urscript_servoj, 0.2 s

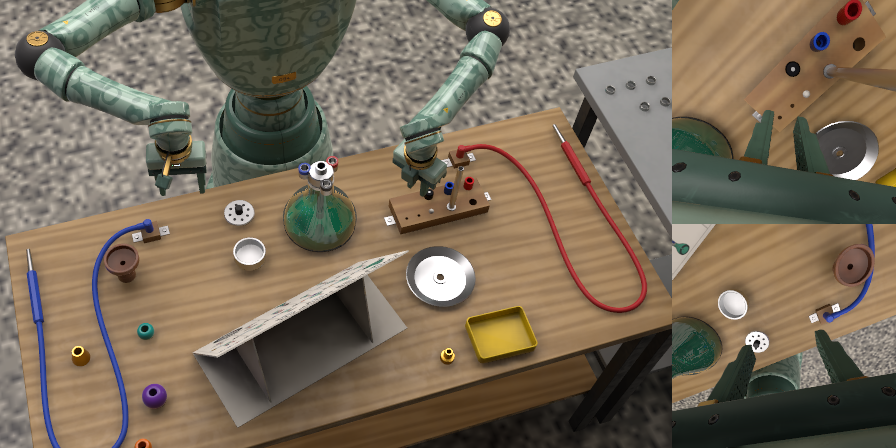R joints 112 61 -103 111 127 -104 95, 463 -301 254, 1 0 -100, -22 -98 0, 68. L joints 87 35 -92 89 113 -105 30, 517 204 127, -6 10 -99, 84 54 0, 24. Torso joints 289. Base. Camera 1534 -367 1719, -51 19 -84, 31 95 3
servoj([1.9524, 1.0612, -1.7943, 1.9389, 2.2198, -1.8129, 1.6514]) # right
rq_move(98) # right
servoj([1.5157, 0.6175, -1.6111, 1.5548, 1.9684, -1.8388, 0.5319]) # left
rq_move(200) # left
set_torso([0.289])
set_base([0.000, 0.000, 0.0000])

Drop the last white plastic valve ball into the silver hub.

servoj([1.4420, 0.6236, -1.6012, 1.4459, 1.8879, -1.7895, 0.4071]) # left
set_base([0.000, 0.000, 0.0001])
